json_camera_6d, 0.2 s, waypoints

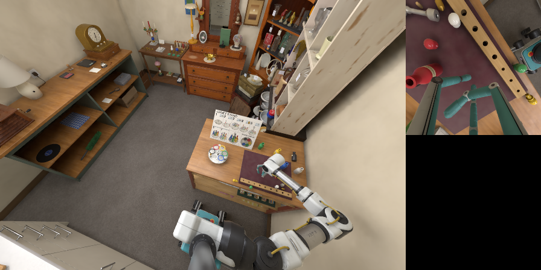R 480 329 1118, 1 55 83, -100 6 -3, 39, tips 0 -13 200, -38 -22 124, -17 11 201. Base. Camera 1970, -1 -55 -84
{"arm": {"position": [0.480, 0.329, 1.118], "rotation": [0.068, 0.830, -0.553, -0.998, 0.063, -0.029], "gripper": 0.039, "thumb": [0.000, -0.013, 0.200], "index": [-0.038, -0.022, 0.124], "middle": [-0.017, 0.011, 0.201]}, "base": [0.000, 0.000, 0.000]}

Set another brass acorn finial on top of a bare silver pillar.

{"arm": {"position": [0.473, 0.341, 1.146], "rotation": [0.064, 0.827, -0.558, -0.998, 0.053, -0.035], "gripper": 0.040, "thumb": [0.000, -0.013, 0.200], "index": [-0.038, -0.022, 0.123], "middle": [-0.018, 0.010, 0.200]}, "base": [0.000, 0.000, 0.000]}
